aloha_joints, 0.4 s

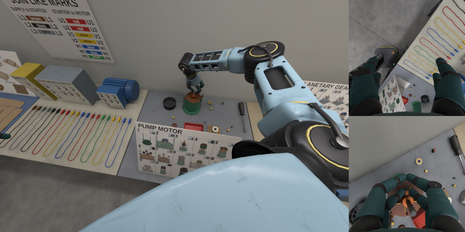R joints 89 42 -117 70 -101 78 5, 545 -395 144, -4 -40 -92, -88 -42 22, 0, tips 19 -7 131, 19 6 130, -19 11 131, -19 -11 132. L joints 135 83 -122 113 -80 100 29, 399 383 354, 0 0 -100, 100 0 0, 112, tips 19 66 131, 19 -66 131, -19 -66 131, -19 66 131. Torso joints 851. Base. Head -26 57. Camera 117 -30 687, 48 -24 -84, -43 -90 0
[2.363, 1.445, -2.136, 1.972, -1.401, 1.740, 0.514, 1.00, 0.019, 0.066, 0.131, 0.019, -0.066, 0.131, -0.019, -0.066, 0.131, -0.019, 0.066, 0.131, 1.560, 0.740, -2.035, 1.220, -1.763, 1.358, 0.079, 0.00, 0.019, -0.007, 0.131, 0.019, 0.006, 0.130, -0.019, 0.011, 0.131, -0.019, -0.011, 0.132, 0.851, 0.000, 0.000, 0.000, -0.450, 1.000]

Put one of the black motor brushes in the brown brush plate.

[2.363, 1.445, -2.136, 1.972, -1.401, 1.740, 0.514, 1.00, 0.019, 0.066, 0.131, 0.019, -0.066, 0.131, -0.019, -0.066, 0.131, -0.019, 0.066, 0.131, 1.577, 0.849, -2.031, 1.363, -1.823, 1.260, 0.161, 0.00, 0.019, -0.006, 0.129, 0.019, 0.003, 0.129, -0.019, 0.005, 0.129, -0.019, -0.004, 0.129, 0.851, 0.000, 0.000, 0.000, -0.447, 1.000]
